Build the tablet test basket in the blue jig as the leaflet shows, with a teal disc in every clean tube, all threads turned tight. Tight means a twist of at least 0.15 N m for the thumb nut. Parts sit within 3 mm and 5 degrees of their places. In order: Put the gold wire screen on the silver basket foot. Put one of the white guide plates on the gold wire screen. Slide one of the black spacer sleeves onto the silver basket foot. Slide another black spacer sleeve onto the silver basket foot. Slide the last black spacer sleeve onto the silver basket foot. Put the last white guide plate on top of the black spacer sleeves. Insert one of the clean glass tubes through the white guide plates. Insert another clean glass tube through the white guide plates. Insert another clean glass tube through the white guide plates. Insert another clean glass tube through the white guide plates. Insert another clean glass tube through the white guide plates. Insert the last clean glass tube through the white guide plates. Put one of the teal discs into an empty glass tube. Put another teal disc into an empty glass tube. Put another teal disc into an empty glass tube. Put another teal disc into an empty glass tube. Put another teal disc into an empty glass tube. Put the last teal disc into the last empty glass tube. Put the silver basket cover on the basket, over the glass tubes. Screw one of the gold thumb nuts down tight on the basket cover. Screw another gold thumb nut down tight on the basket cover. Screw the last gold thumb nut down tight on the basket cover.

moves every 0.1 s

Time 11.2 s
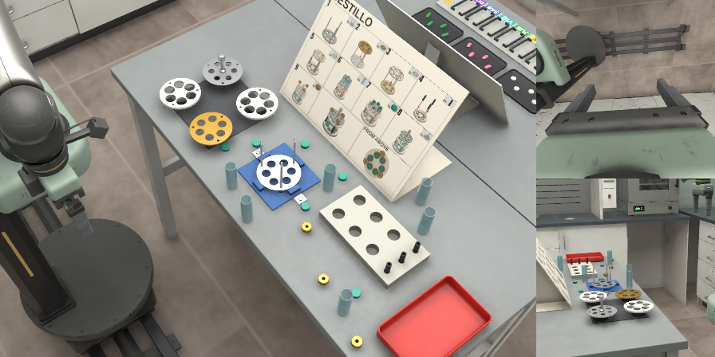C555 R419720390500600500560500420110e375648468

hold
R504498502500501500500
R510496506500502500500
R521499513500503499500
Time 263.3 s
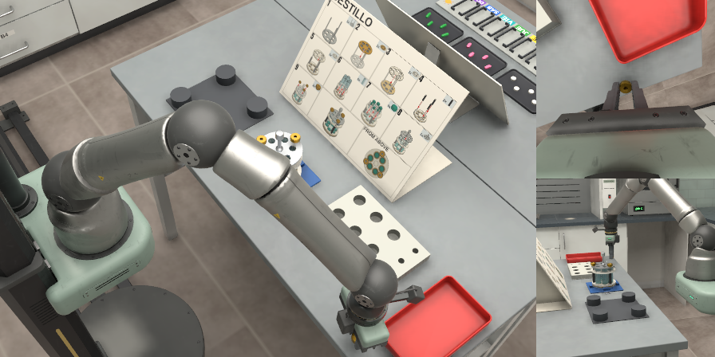C555 R543787363500600500534500406021e477679396

R489468527500476500500
R485470537500468500500
R483474541500464501500
R483478544500461501500
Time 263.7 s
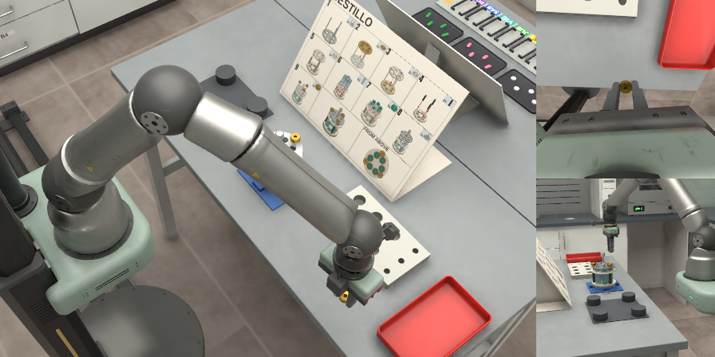C555 R537774379500600499575499434021e466667402

R482480546501460501500
R482482546501460501500
R482483547500459500500
R481484547500458500500
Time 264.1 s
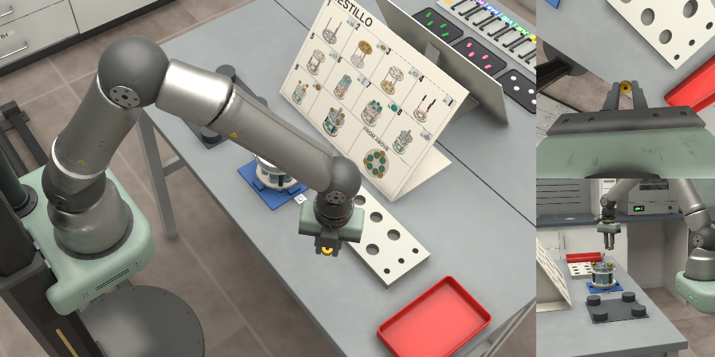C555 R528766400500600500600499492021e454659408

R481483547500459501500
R482483546500459501500
R482484546501459500500
R481485547501459500500
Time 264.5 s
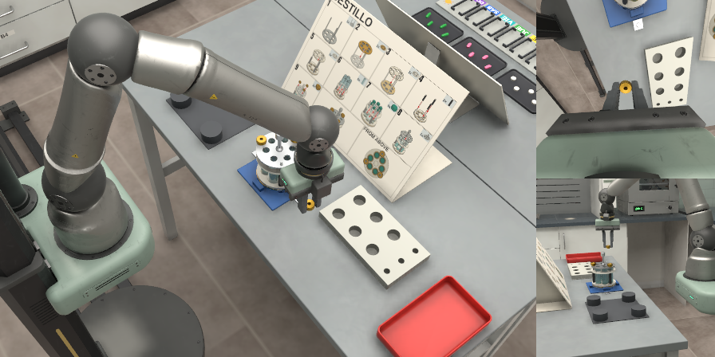C555 R520759421500600500585500553021e444653413

R481487547500458500500
R481490548500457501500
R481494547500458501500
R483504544501461500500
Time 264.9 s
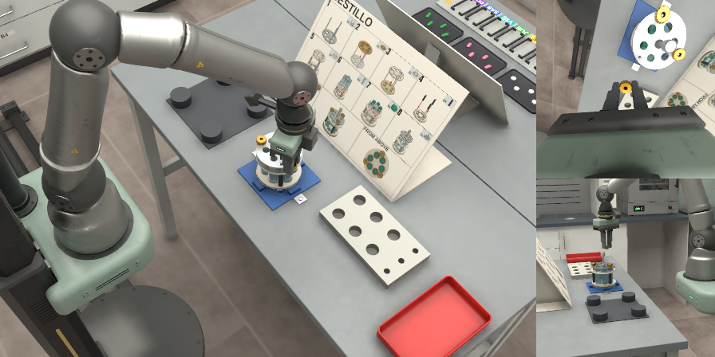C555 R511755442500600499535501594021e437651418

R485513538501467500500
R491518524501480500500
R496517510500492500500
R499510502500498500500
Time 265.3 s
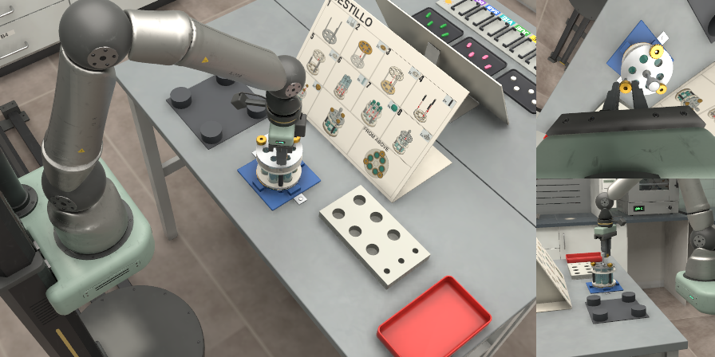C555 R508762451500600500509500600021e440652419

hold
hold
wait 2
R500501500
R500503500
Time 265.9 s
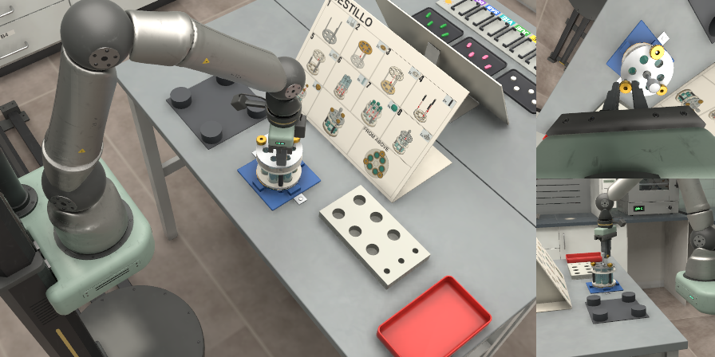C555 R508763451500600500510500600021e441652419

R500504499
R500504499
R500505500
R500505500
